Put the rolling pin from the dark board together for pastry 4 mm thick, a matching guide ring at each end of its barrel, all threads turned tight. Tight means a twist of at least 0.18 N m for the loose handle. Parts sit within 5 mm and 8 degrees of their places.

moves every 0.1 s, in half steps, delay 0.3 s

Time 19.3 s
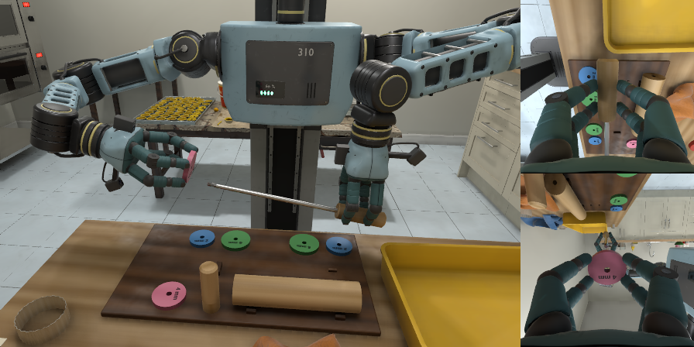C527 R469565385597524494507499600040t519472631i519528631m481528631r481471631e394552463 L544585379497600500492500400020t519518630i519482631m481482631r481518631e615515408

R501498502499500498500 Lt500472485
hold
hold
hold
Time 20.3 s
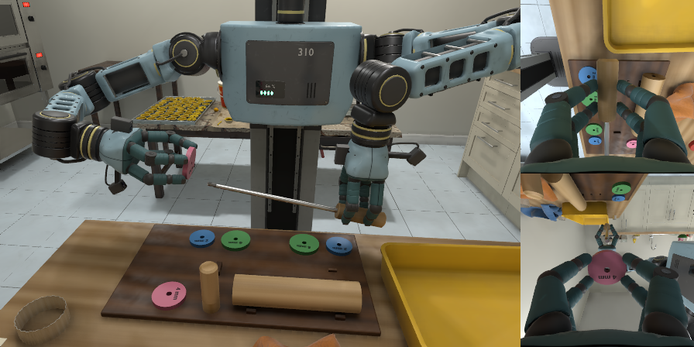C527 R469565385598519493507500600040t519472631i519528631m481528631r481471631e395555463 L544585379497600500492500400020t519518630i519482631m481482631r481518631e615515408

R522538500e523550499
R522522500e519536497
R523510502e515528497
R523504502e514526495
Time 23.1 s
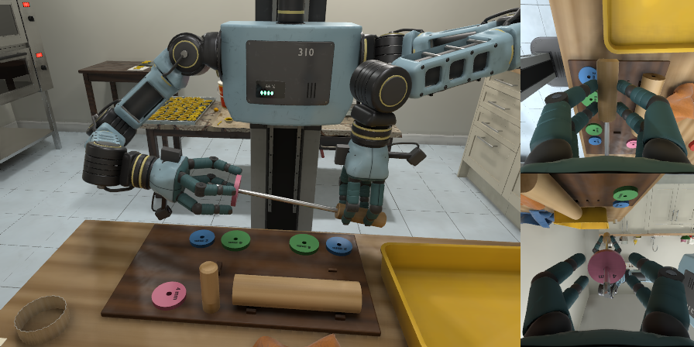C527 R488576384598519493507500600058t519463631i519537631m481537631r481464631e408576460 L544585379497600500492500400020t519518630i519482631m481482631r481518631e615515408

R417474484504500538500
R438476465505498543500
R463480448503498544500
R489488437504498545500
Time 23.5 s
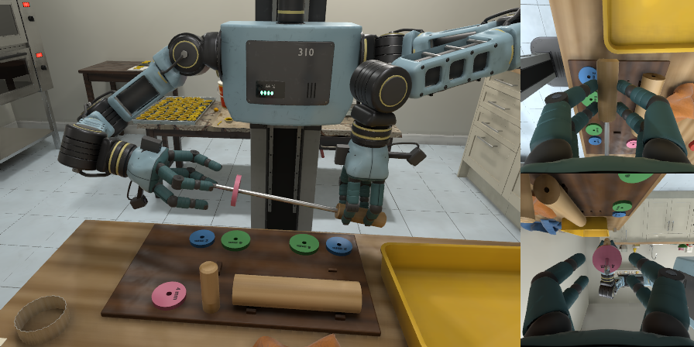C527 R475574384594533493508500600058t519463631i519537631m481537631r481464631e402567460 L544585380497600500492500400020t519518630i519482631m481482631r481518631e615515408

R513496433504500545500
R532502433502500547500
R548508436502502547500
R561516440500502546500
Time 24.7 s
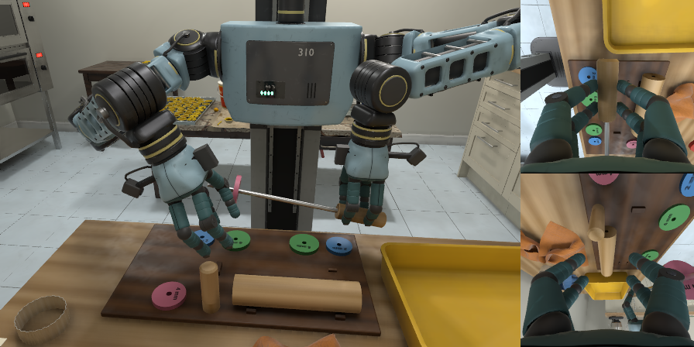C527 R490580356541591498507499600058t519463631i519537631m481537631r481463631e428556414 L544585379497600500492500400020t519518630i519482631m481482631r481518631e615515408

R594542504501502540500
R579536510501502533500
R557528510501500523500
R536518507500500514500
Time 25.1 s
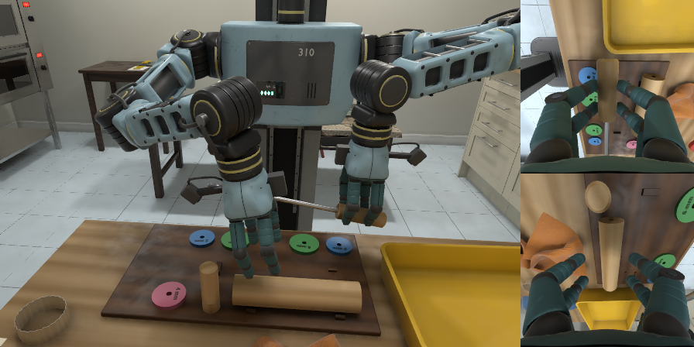C527 R505587353518598499507499600058t519463631i519537631m481537631r481463631e443552407 L544585379497600500492500400020t519518630i519482631m481482631r481518631e615515408

R518510505
hold
Lt500473487r500457469
hold
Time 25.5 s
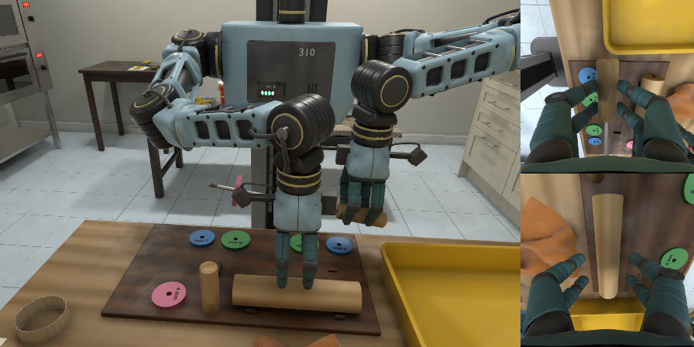C527 R516593354500600500508500600058t519463631i519537631m481537631r481463631e459550404 L544585379497600500492500400020t519518630i519482631m481482631r481518631e615515408

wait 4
R498498504
R496498505
hold
hold
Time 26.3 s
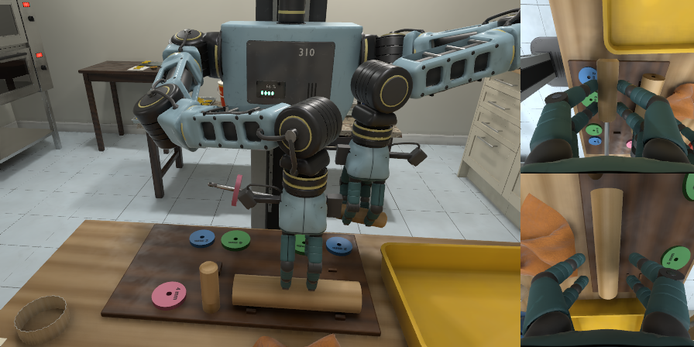C527 R517593355500600500508500600058t519463631i519537631m481537631r481463631e459550404 L544585379497600500492500400020t519519630i519482631m481482631r481518631e615515408

hold
R497516502
R497534502
R497556502
R498564504
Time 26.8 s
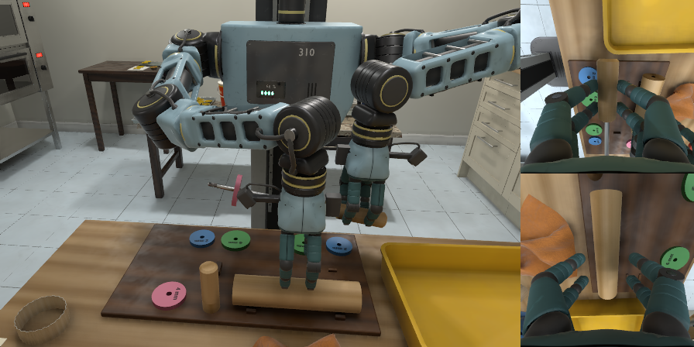C527 R516593355500600500508500600058t519463631i519537631m481537631r481463631e459550404 L544585379497600500492500400020t519519630i519482631m481482631r481518631e615515408

R498558504
R498542504
R499524503
hold
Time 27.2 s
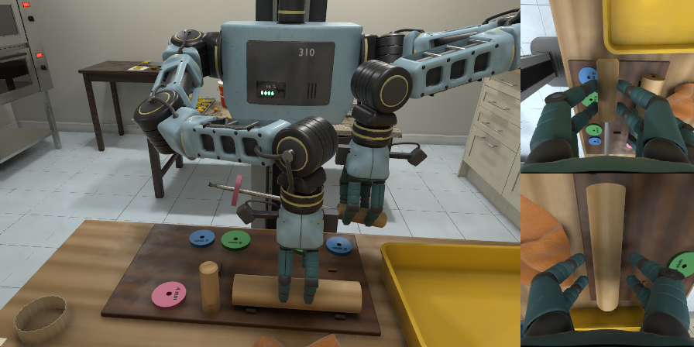C527 R516603355500600500508500600058t519463631i519537631m481537631r481463631e459555406 L544585379497600500492500400020t519519630i519482631m481482631r481518631e615515408

R498502501500498500500
hold
hold
hold
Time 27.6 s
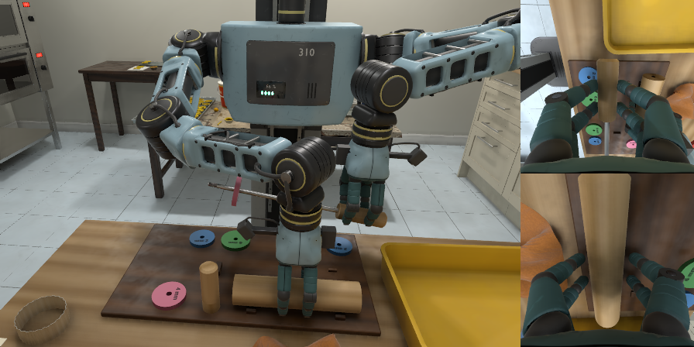C527 R516607355500600500508500600058t519463631i519537631m481537631r481463631e459556406 L544585379497600500492500400020t519519630i519482631m481482631r481518631e615515408

Rt500505500i500495500m500495500r500505500
hold
Rt500505500i500495500m500495500r500505500
Rt500505500i500495500m500495500r500505500
Rt500505500i500495500m500495500r500505500
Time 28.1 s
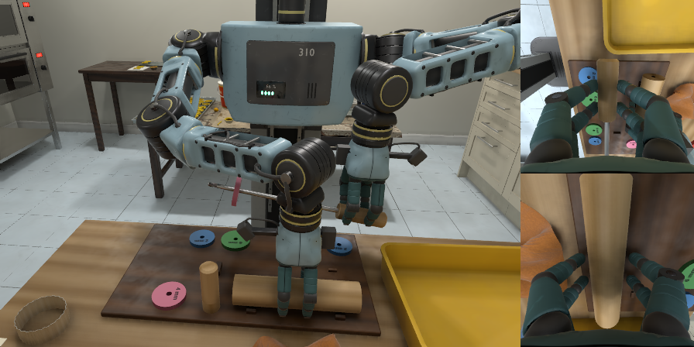C527 R516607355500600500507500600053t519465631i519535631m481535631r481465631e459556406 L544585379497600500492500400020t519519630i519482631m481482631r481518631e615515408

Rt500505500i500495500m500495500r500505500
Rt500502499i500496499m500496499
Rt500508498i500486497m500486497r500513497
Rt500515496i500477493m500477493r500523493
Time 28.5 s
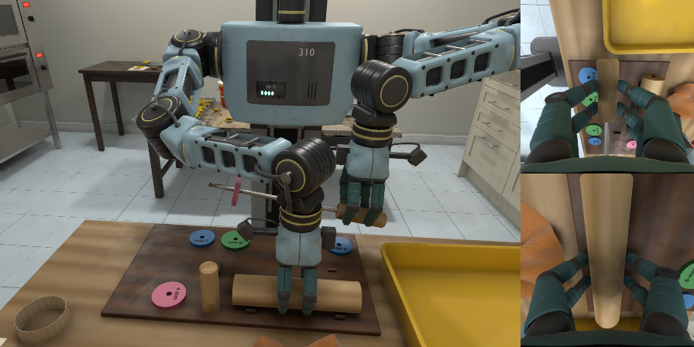C527 R516607355500600500507500600043t519470631i519530631m481529631r481470631e459556406 L544585379497600500492500400020t519519630i519482631m481482631r481518631e615515408

Rt500517496i500474492m500474492r500526492
R499494503m500475492
R499480503
R499460503e500480493
R499432506502502503500e502462489
R495410511503504508500
R480392513504504509500
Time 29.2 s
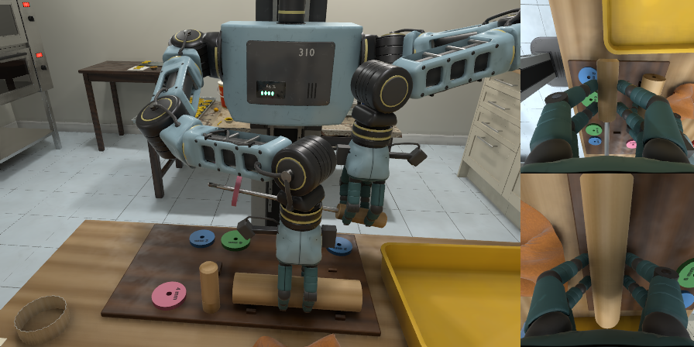C527 R516605355500600500507500600041t519471631i519529631m481529631r481471631e459555406 L544585379497600501492500400020t519519630i519482631m481482631r481518631e615515408

R460388515505504511500e479436487
R434398516504504509500e450426490
R411414514504502509500e428418498
R392432515503502508500e409420508
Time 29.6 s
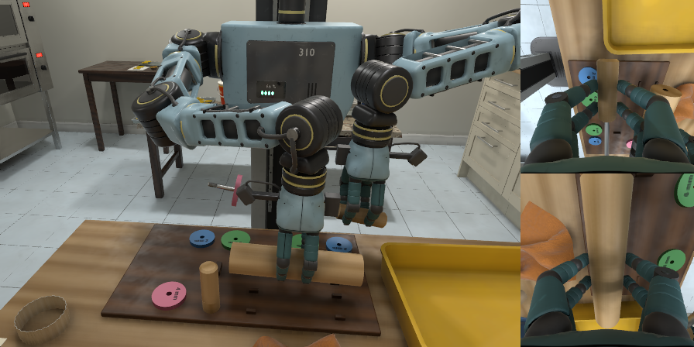C527 R513588356495600502510498600041t519471631i519529631m481529631r481471631e457546403 L544585379497600501492500400020t519519630i519482631m481482631r481518631e615515408

R381444517e402424520 Le499504498
R378456522502500503500e397428533
R376464528502500503500e400450541 Le497496499
R376470535501500504500e405474545
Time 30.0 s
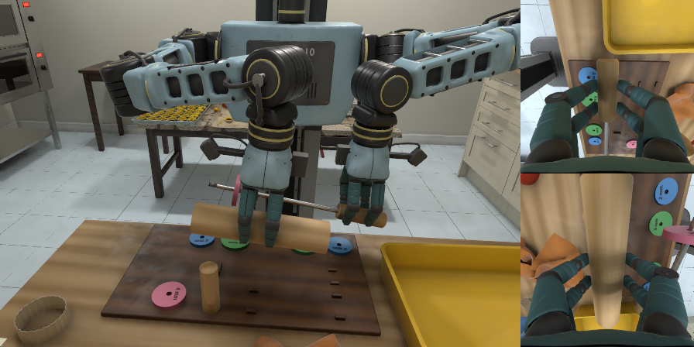C527 R496575358490599503511498599041t519471631i519529631m481529631r481471631e442533404 L544585379497600501492500400020t519519630i519482631m481482631r481518631e615515408

R378472541501498504500e406482554
R381474549500496507500e408474564
R385476555500496507500e414474570
R397476558500496507500
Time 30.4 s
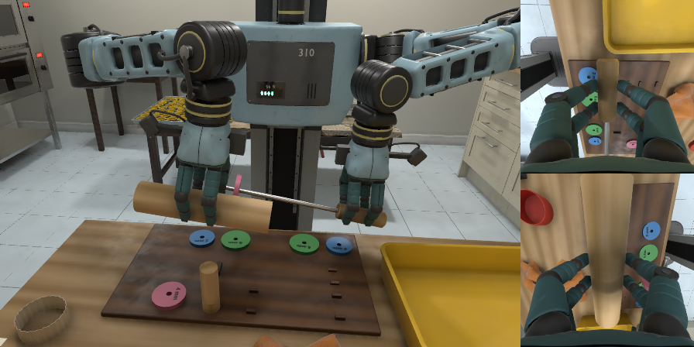C527 R478570362489599503511498599041t519471631i519529631m481529631r481471631e429526410 L544585379497600501492500400020t519519630i519482631m481482631r481518631e615515408

R411478558500498507500
R432484546
R455488533501498504500
R476494518
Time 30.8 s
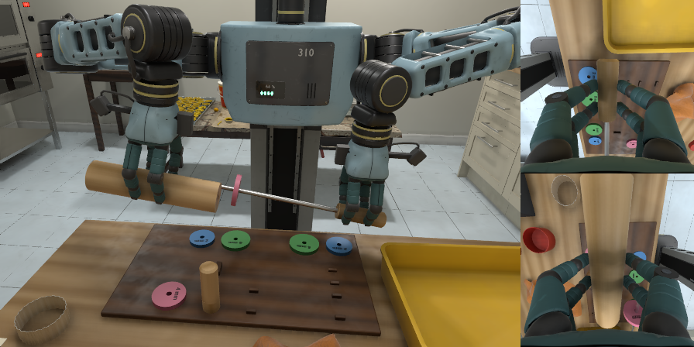C527 R457566372485599501508500600041t519471631i519529631m481529631r481471631e410523424 L544585379497600501492500400020t519519630i519482631m481482631r481518631e615515408

R491496508
hold
hold
hold
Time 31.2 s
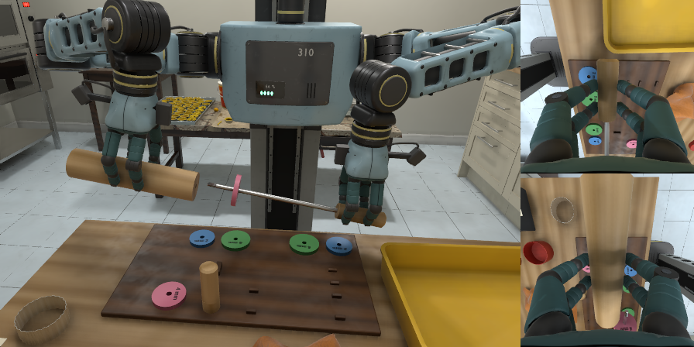C527 R450565376483599501507500600041t519471631i519529631m481529631r481471631e406523429 L544585379497600501492500400020t519519630i519482631m481482631r481518631e615515408

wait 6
R502496503
hold
hold
R502502518
R503508534
R505514550
R506516556501500502500
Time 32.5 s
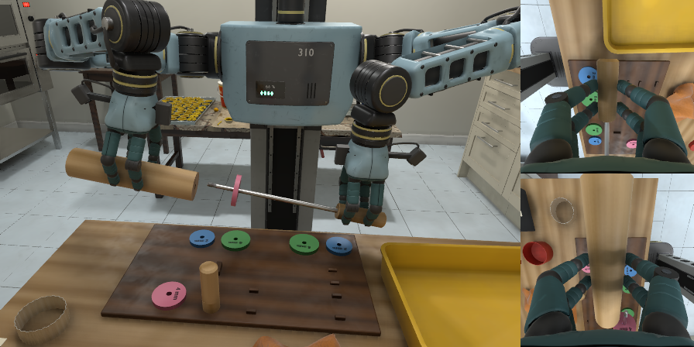C527 R451565377483598502507500600041t519471631i519529631m481529631r481471631e406523429 L544585379497600500492500400020t519519630i519482631m481482631r481518631e615515408

R513512544 Lt500474488i500543468r500457468
R518508527501500502500
R521504510
R524502503
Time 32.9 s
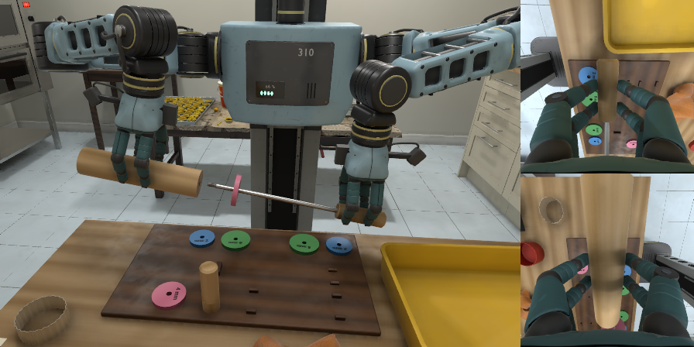C527 R451568384482598501507500600041t519471631i519529631m481529631r481471631e404524432 L544585380497600500492500400020t519519630i519482631m481482631r481518631e615515408

R524502500
R523502502
R516500502
R509498503
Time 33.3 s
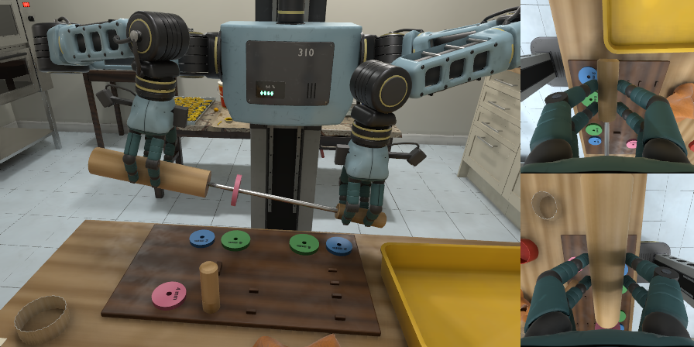C527 R455569386482598502507500600041t519471631i519529631m481529631r481471631e404525431 L544585379497600501492500400020t519519630i519482631m481482631r481518631e615515408

hold
hold
R501498502
R503498501
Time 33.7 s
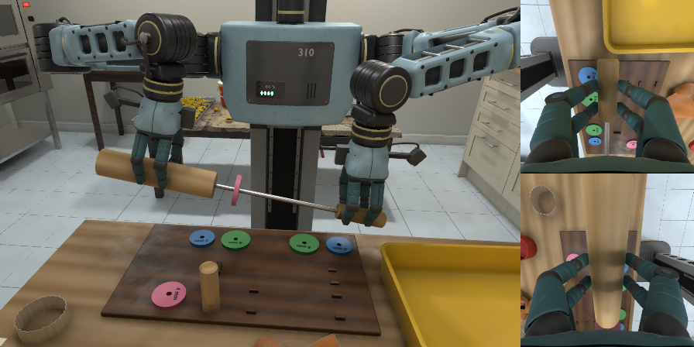C527 R457569386482598502507499600041t519471631i519529631m481529631r481471631e406525429 L544585379497600500492500400020t519519630i519482631m481482631r481518631e615515408

R517500500
R538504499e521494474
R565510497e539490457
R589514496
R606516493
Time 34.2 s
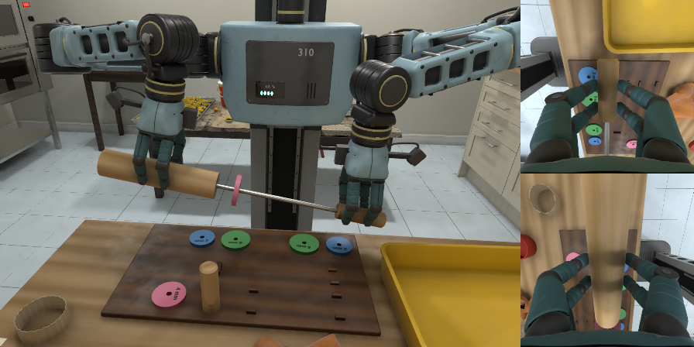C527 R460570386482598502507499600041t519471631i519529631m481529631r481471631e407524427 L544585379497600500492500400020t519519630i519482631m481482631r481518631e615515408

R615516492
R618518493
R619520494
R616520494
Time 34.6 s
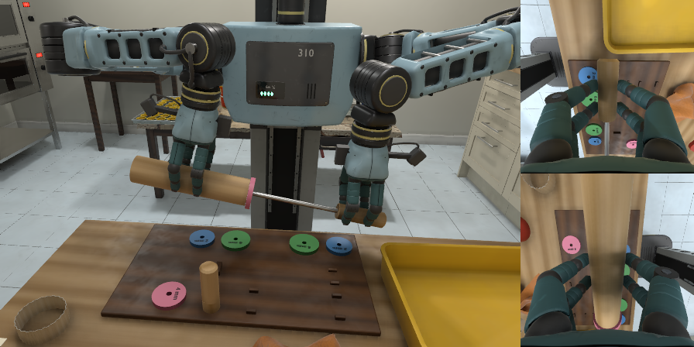C527 R474572385481598502507499600041t519471631i519529631m481529631r481471631e415523420 L544585379497600500492500400020t519519630i519482631m481482631r481518631e615515408

R612518494e598502456
R593514495
R573510497
R550508500
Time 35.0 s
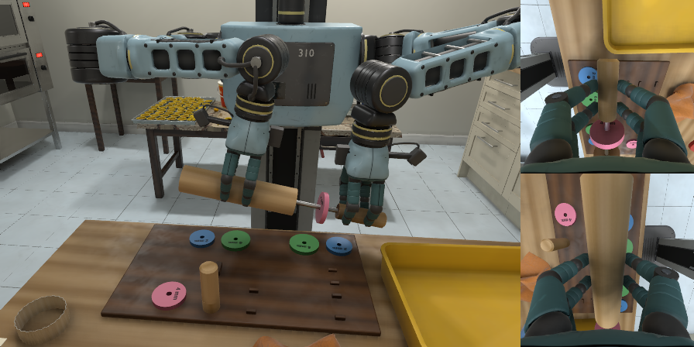C527 R497577383481598502507499600041t519471631i519529631m481529631r481471631e435525407 L544585379497600500492500400020t519519630i519482631m481482631r481518631e615515408

R536504500
R520502501
hold
hold
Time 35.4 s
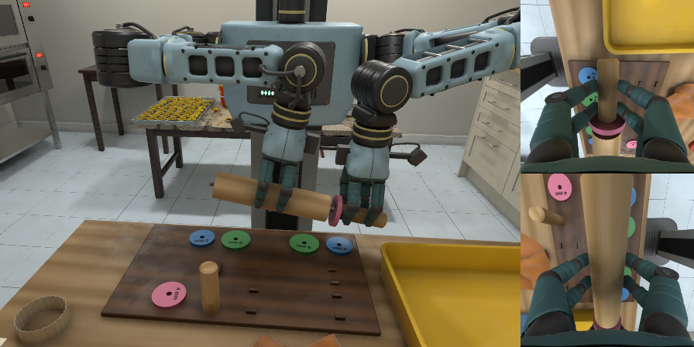C527 R508579382481598502507499600041t519471631i519529631m481529631r481471631e445525404 L544585379497600500492500400020t519519630i519482631m481482631r481518631e615515408

hold
hold
hold
hold
R497498502
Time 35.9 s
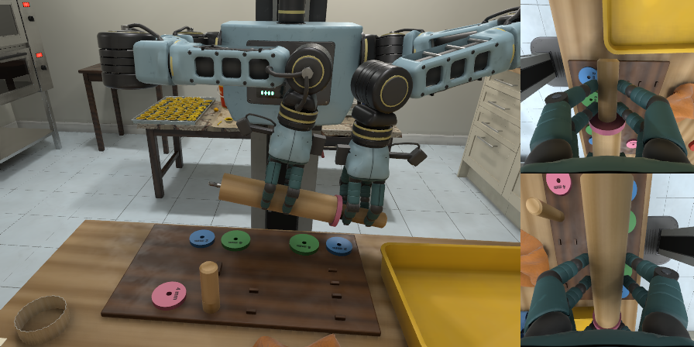C527 R509579382482598502507499600041t519471631i519529631m481529631r481471631e446525404 L544585379497600500492500400020t519519630i519482631m481482631r481518631e615515408

hold
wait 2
Rt500512498i500481495m500481495r500519495
R498494501t500504500i500493499m500493499r500507499
R501478502499500498500t500499500i500501500m500501500r500499500
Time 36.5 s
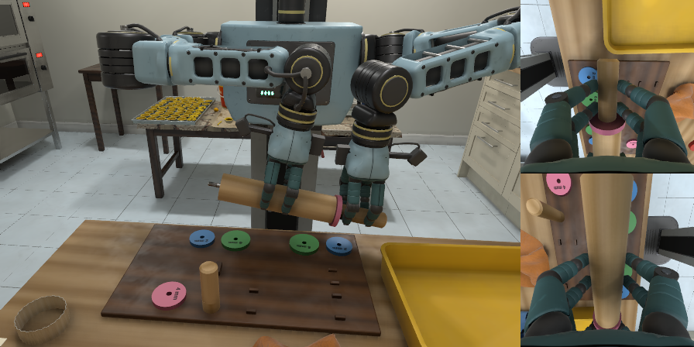C527 R509579382482598502507499600041t519471631i519529631m481529631r481471631e446525404 L544585379497600500492500400020t519519630i519482631m481482631r481518631e615515408

R504458499498500494500t500497500i500503500m500503500r500497500
R504430495498500489500t500496500i500504500m500504500r500496500
R496412483495500486500i500504500m500504500
R466422460495500486500
R434446438495498486500t500499500e447484519
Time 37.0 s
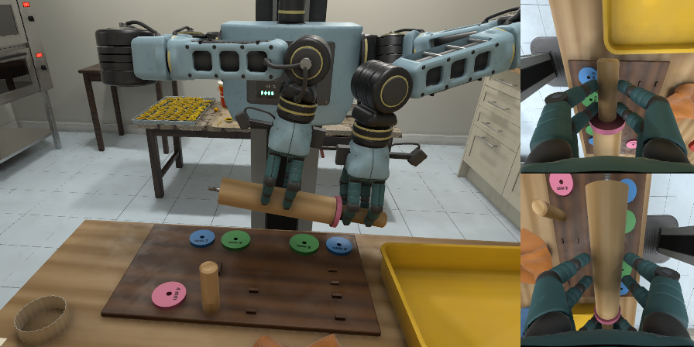C527 R510573382485599501507500600047t519468631i519532631m481531631r481468631e445523404 L544586379497600501492500400020t519519630i519483631m481482631r481519631e615515408

R408480424499498488500t500499500r500499500e437502521
R395508423501498490500e441510520
R393534430
R395554441503500498500 L499496503501500504500
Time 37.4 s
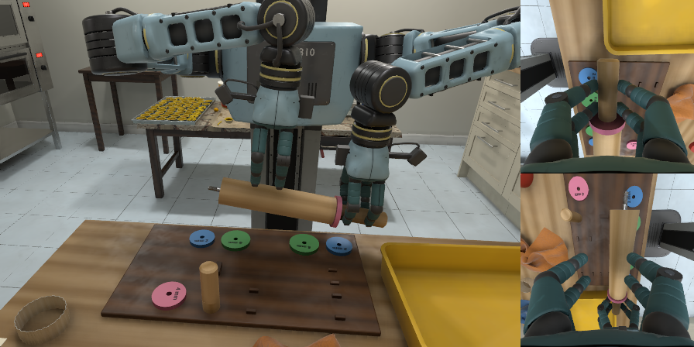C527 R503563374492600499507501600051t519466631i519534631m481534631r481466631e440520406 L544586379498600500492500400020t519519630i519483631m481482631r481519631e615515408

R401572453 L495498503499500510500
R405584463502500499500 L491500504501500516500
R413598474 L483504504502500525500
R421604486499500498500 L476508504502500532500
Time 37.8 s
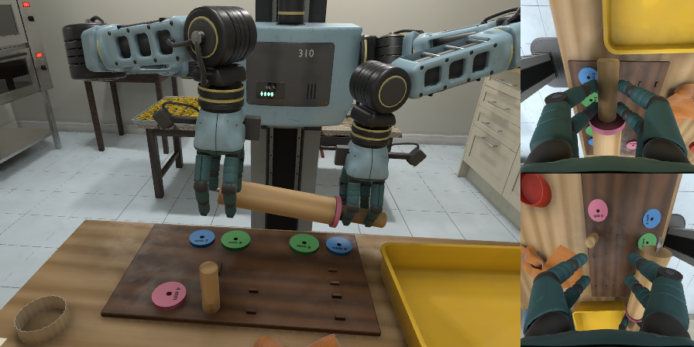C527 R483570360496600502506499600052t519466631i519534631m481534631r481466631e428525410 L544586379496600500492500400020t519519630i519483631m481482631r481519631e615515408

R433604497498502497500e460540527 L473512506502500539500
R444598506497502495500 L471510507503500544500
R461578510 L471510507504500545500
R473554511496500498500 L468510507504500545500
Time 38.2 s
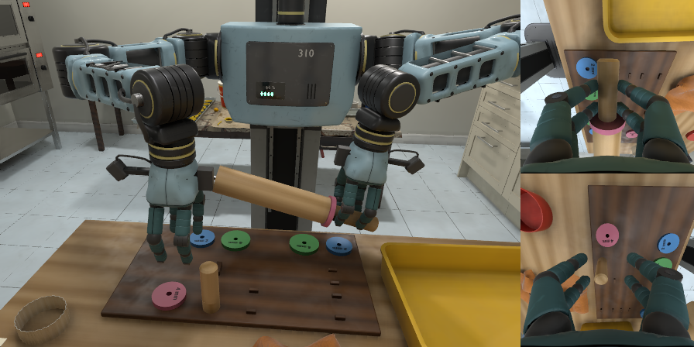C527 R470586356497600502506498600052t519466631i519534631m481534631r481466631e422531413 L540587380483599501492500400020t519519630i519483631m481482631r481519631e618518409

R487528506 L470512506503500544500
L470514506503500544500
R499502503 L468514507504500545500
L470514506504500545500
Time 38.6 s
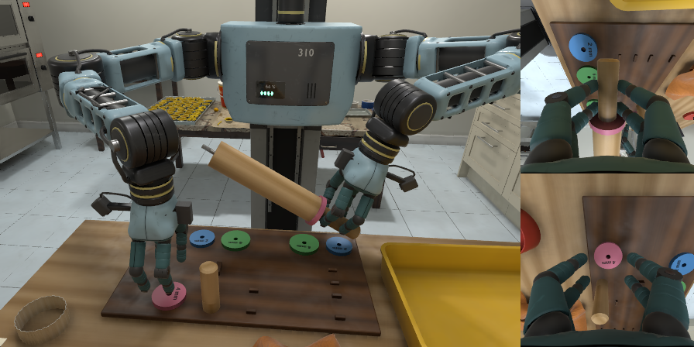C527 R463599357500600500507500600052t519466631i519534631m481534631r481466631e416537418 L533590381457590504492500400020t519519630i519483631m481482631r481519631e625526413

L470512506502498542500
L473512503502498539500
L479510505501498531500
L486506505501500523500
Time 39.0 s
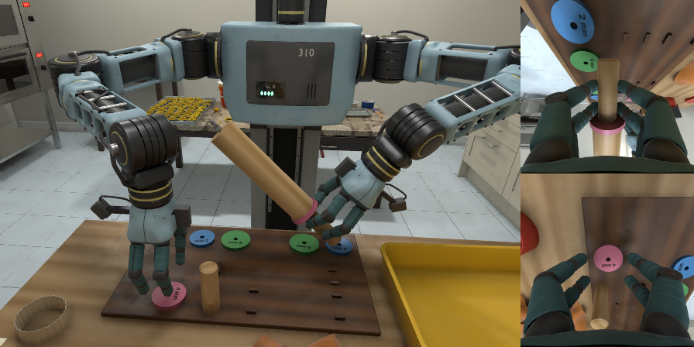C527 R463600357500600500507500600052t519466631i519534631m481534631r481466631e416537418 L528592381438578506492500400020t519519630i519483631m481482631r481519631e627531415

hold
hold
hold
hold
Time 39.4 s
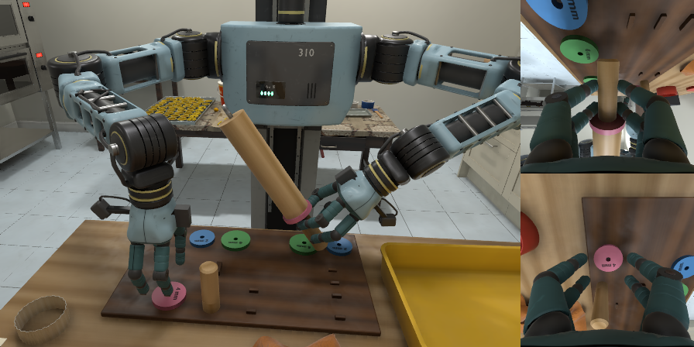C527 R463600357500600500507500600052t519466631i519534631m481534631r481466631e416537418 L524594382425566506492500400020t519519630i519483631m481483631r481519631e629538417

hold
L498496501
R502498503 L497496502
L496496505
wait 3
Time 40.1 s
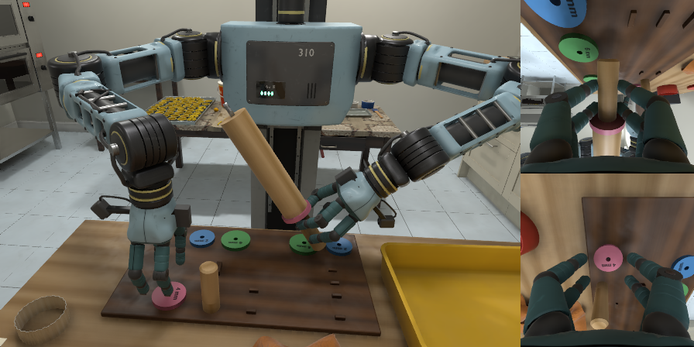C527 R463600357500600500507500600052t519466631i519534631m481534631r481466631e416537418 L524594382425566506492500400020t519519630i519483631m481483631r481519631e629538417

hold
R502514503500502500500
R505528504
R505546504
R505552504
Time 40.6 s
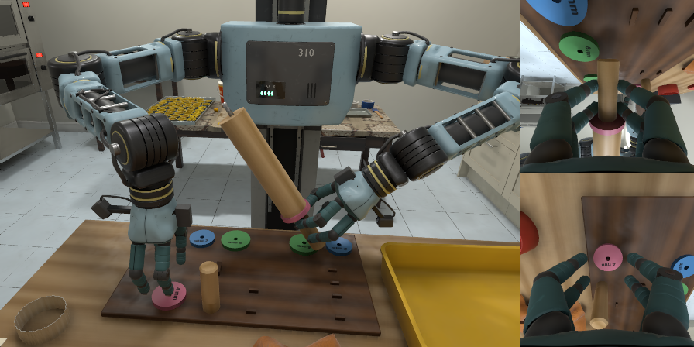C527 R463600357500600500507500600052t519466631i519534631m481534631r481466631e416538418 L524594382425566506492500400020t519519630i519483631m481483631r481519631e629538417

R502548503
R502536503
R499520503499500498500
hold
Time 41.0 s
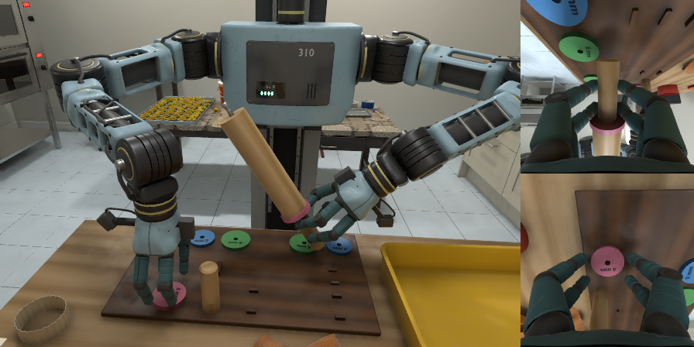C527 R464608358500600500508500600052t519466631i519534631m481534631r481466631e417541417 L524594382425566506492500400020t519519630i519483631m481483631r481519631e629538417

hold
Rm500501500 L500498500
hold
Rt500505500i500495500m500495500r500505500
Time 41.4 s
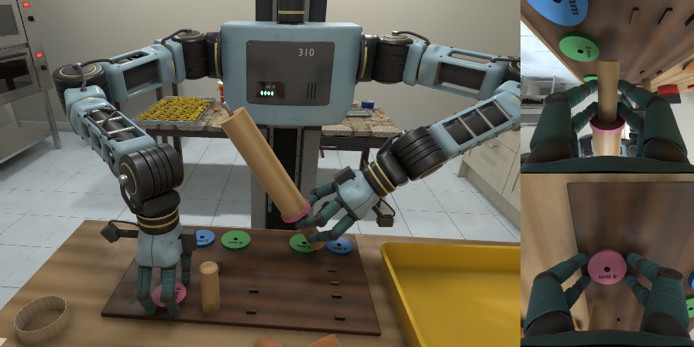C527 R464611358500600500508500600052t519466631i519534631m481534631r481466631e418542417 L524593382425566506492500400020t519519630i519483631m481483631r481519631e629538417

Li500542469m500543468r500456467
Rt500505500r500505500
Rt500505500i500495500m500495500r500505500
Rt500505500i500495500m500495500r500505500
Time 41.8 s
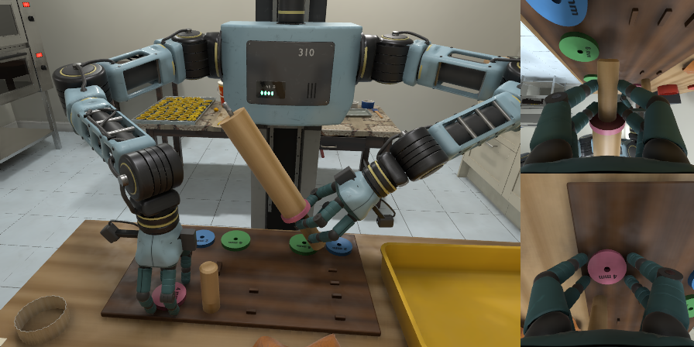C527 R464611358500600500508500600049t519468631i519533631m481532631r481468631e418542417 L524594382425566506492500400020t519519630i519483631m481482631r481519631e629538417

Rt500505500i500495500m500495500r500505500
Rt500501500i500495500m500498500r500505500
Ri500499500m500499500r500501500
Rt500504499i500494499m500494499r500505499
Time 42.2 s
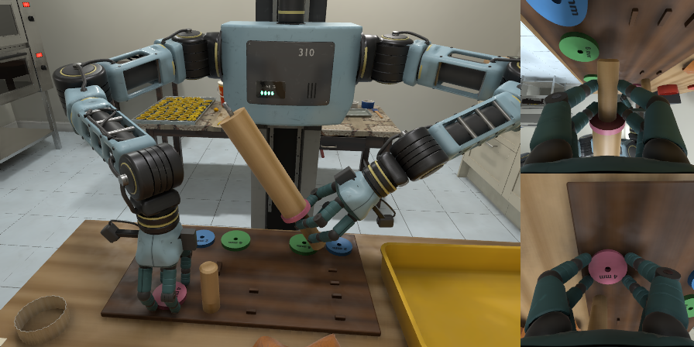C527 R464611358500600500508500600043t519472631i519531631m481530631r481472631e418542417 L524594382425566506492500400020t519519630i519483631m481482631r481519631e629538417

hold
R499502503
R499486503r500505499
R499464503501500497500
R501432509501502490500
R502404518499502481500e470468523
R502384525499500474500e462460530
R503374527502500470500
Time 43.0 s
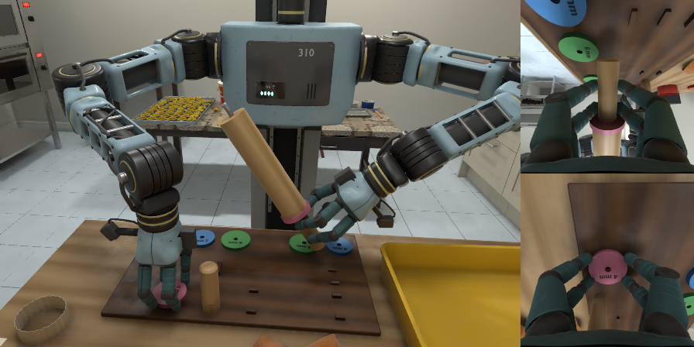C527 R464609358501600500508500600041t519473631i519530631m481529631r481473631e417542418 L524594382425566506492500400020t519519630i519483631m481482631r481519631e629538417

R505372528502500470500
R505370528503500472500
R506370530502500474500
R508368533500498476500
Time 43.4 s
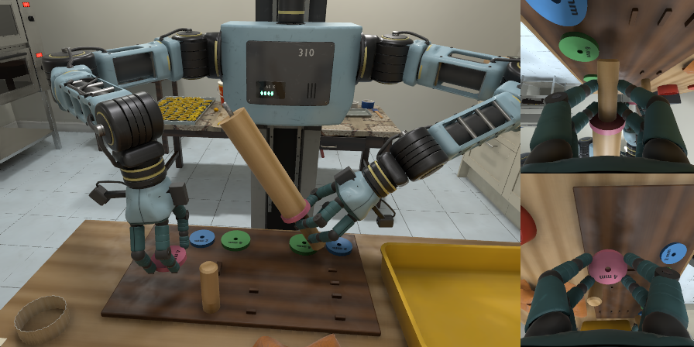C527 R465591361514599500509499600041t519473631i519530631m481529631r481473631e411536422 L524594382425566506492500400020t519519630i519483631m481482631r481519631e629538417

R512370535500498478500e488462518
R516372538501498480500e493464512
R522374540500500483500e499466506
R532378544498500482500e501468504
